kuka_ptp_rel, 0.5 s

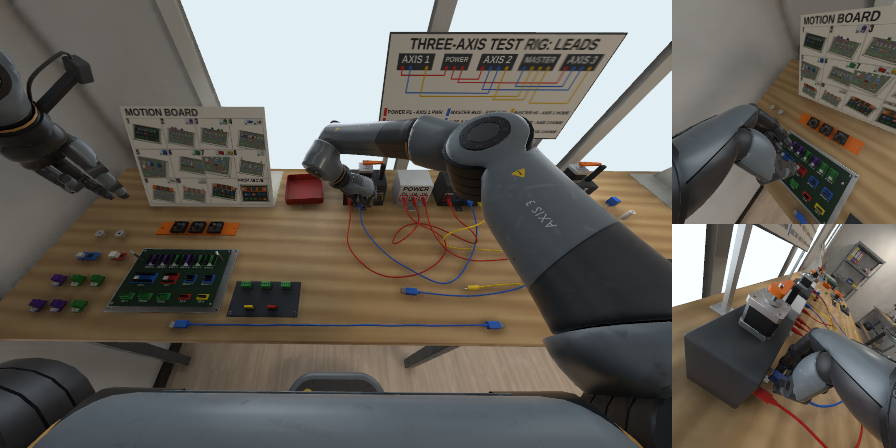R joints 94 20 -105 53 -98 94 -41, 620 -72 49, 10 -5 -99, 6 -100 6, 7, tips 16 34 124, 24 58 124, 6 57 125, -14 43 56. L joints 117 121 -102 117 -95 93 -98, 421 401 284, -1 -25 -97, -41 -88 23, 20, tips 16 -28 124, 25 -65 124, 6 -65 124, -13 -41 66. Torso joints 650. Base. Camera 125 1 558, 62 0 -78, 1 -100 0

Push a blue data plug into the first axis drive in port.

R: PTP_REL {A1 0.20, A2 0.83, A3 -0.05, A4 1.43, A5 0.01, A6 0.03, A7 0.60}
R: GRIP(0.0)
L: PTP_REL {A1 0.03, A2 0.21, A3 0.06, A4 0.13, A5 -0.01, A6 0.05, A7 -0.06}
